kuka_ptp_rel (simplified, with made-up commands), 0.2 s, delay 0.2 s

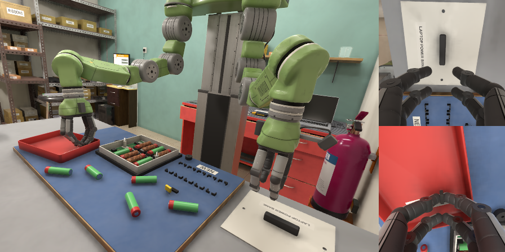R joints 0 12 52 33 149 120 -39, 592 -153 44, 0 17 -99, -100 1 0, 2, tips 18 -9 146, 18 9 147, -18 6 146, -18 -6 146. L joints 30 -1 55 59 61 -148 -151, 471 424 88, 0 0 -100, 100 -2 0, 31, tips 19 24 147, 18 -24 147, -18 -24 146, -18 24 146. Torso joints 708. Base. Camera 878 488 314, -78 -55 -28, -59 80 9

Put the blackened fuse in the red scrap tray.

R: PTP_REL {A1 0.02, A2 0.16, A3 0.79, A4 -0.17, A5 -0.69, A6 1.22, A7 -0.60}
R: GRIP(13.8)
R: SET_thumb({thumb_x 0.0, thumb_y -8.1, thumb_z 0.8})
R: SET_index({index_x 0.0, index_y 7.8, index_z -0.2})
R: SET_middle({middle_x 0.0, middle_y 7.8, middle_z 0.6})
R: SET_ring({ring_x 0.0, ring_y -7.8, ring_z 0.6})
